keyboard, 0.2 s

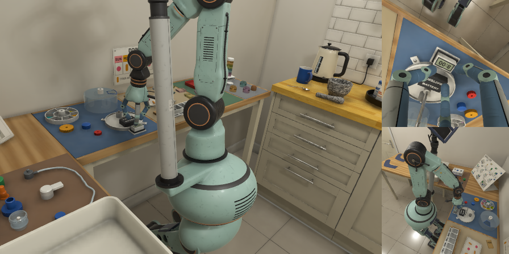R -176 526 1026, -8 100 4, -72 -3 -70, 39, tips 0 -27 146, 25 13 146, -24 13 146. Base. Camera 582, 4 47 88, 100 -10 0

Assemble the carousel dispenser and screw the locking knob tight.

> a37 r10 s13 i3 e1 j8 z3
